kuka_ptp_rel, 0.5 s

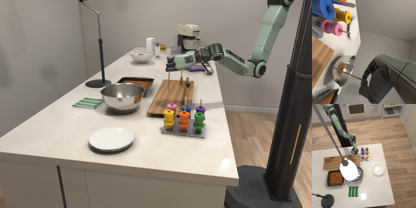R joints -41 12 105 -45 -58 -34, 655 264 258, 73 -56 -39, 61 79 3, 0, tips 22 46 129, 25 64 131, 9 54 76, -14 51 67. Torso joints 823. Base. Camera 496 1556 588, 16 -91 -38, -98 -17 0

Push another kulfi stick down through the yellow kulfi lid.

PTP_REL {A1 -11.68, A2 15.75, A3 -24.47, A4 -15.41, A5 -5.94, A6 18.15}
